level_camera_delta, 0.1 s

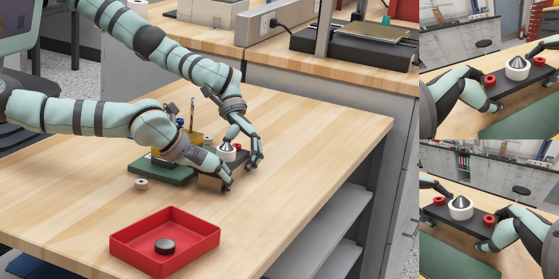R 55 602 1263, 26 82 51, 89 0 -45, 47, tips 13 8 105, 17 68 105, 4 69 105. L 105 602 1362, -27 82 -51, -89 0 46, 47, tips 12 -9 105, 17 -69 105, 4 -69 105. Base. Camera 619, 3 38 93, 100 -8 0

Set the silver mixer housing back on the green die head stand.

R500499499500500500485t504545484i500469491m500481495 L500499500500500500485t504456484i500531491m500518495 B500500500
